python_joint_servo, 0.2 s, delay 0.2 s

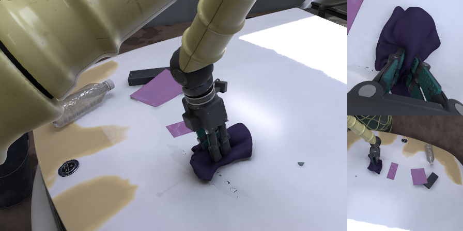R joints 132 36 16 115 -99 -39 -76, 713 -358 864, 28 -18 -94, -55 -84 0, 15. Torso joints 641. Camera -205 -606 1437, 83 32 -46, 36 -93 0
arm.servo_j([2.305, 0.628, 0.278, 2.015, -1.732, -0.682, -1.333])
arm.gripper.move(0.015)
torso.move(0.641)

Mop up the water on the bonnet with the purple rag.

arm.servo_j([2.379, 0.636, 0.273, 2.034, -1.672, -0.708, -1.391])
arm.gripper.move(0.008)
